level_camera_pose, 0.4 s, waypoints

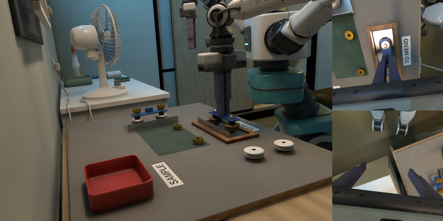R 111 20 1179, 0 100 0, -16 0 -99, 128. L 149 200 748, 0 100 0, 93 0 36, 7. Base. Camera 273, -2 24 97, 100 8 0
R528505545500600500484500401128 L537550437500600500593500536007 B500500500

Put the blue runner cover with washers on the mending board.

L535542436500600500593500536000
